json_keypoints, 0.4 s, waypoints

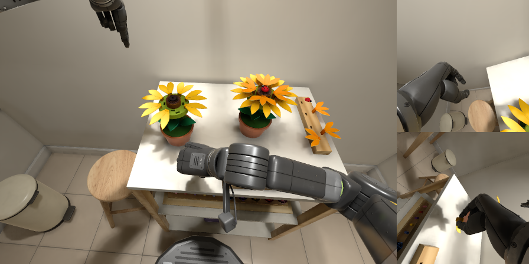R 333 36 889, 45 -4 -89, 9 100 0, 1, tips 15 33 124, 16 56 126, 6 43 70, -10 40 63, -22 39 57. L 622 263 1094, 0 0 -100, -94 -35 0, 8, tips 15 -31 125, 16 -63 126, 7 -44 74, -10 -41 66, -21 -39 59. Base. Head 5 49. Camera 96 8 1358, 61 5 -79, 8 -100 0
{"right": {"points": [278.8, 40.7, 996.1, 332.1, 25.1, 889.1, 334.0, 46.4, 889.1], "thumb": [15.1, 33.4, 124.3], "index": [16.0, 56.0, 125.8], "middle": [6.3, 43.5, 70.5], "ring": [-9.7, 40.3, 63.1], "little": [-21.6, 39.5, 57.0]}, "left": {"points": [621.4, 263.9, 1213.6, 608.8, 258.6, 1093.6, 634.6, 268.2, 1093.6], "thumb": [14.5, -30.8, 124.8], "index": [15.5, -62.7, 125.5], "middle": [6.6, -44.0, 73.9], "ring": [-9.6, -40.6, 65.8], "little": [-21.1, -39.3, 59.1]}, "base": [0.0, 0.0, 0.000], "head": [0.082, 0.861]}

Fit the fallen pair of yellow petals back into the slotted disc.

{"right": {"points": [298.9, 47.2, 1010.7, 325.4, 25.5, 895.2, 332.7, 45.5, 895.1], "thumb": [15.6, 36.3, 123.4], "index": [15.9, 52.7, 124.8], "middle": [6.3, 43.4, 71.1], "ring": [-9.8, 40.4, 63.0], "little": [-21.4, 39.5, 56.9]}, "left": {"points": [621.3, 263.0, 1214.0, 608.9, 257.8, 1093.9, 634.4, 267.3, 1094.0], "thumb": [14.6, -30.9, 124.8], "index": [15.1, -62.7, 125.5], "middle": [6.5, -44.0, 73.5], "ring": [-9.7, -40.7, 65.2], "little": [-21.4, -39.4, 58.7]}, "base": [-0.1, -0.1, 0.000], "head": [0.077, 0.860]}
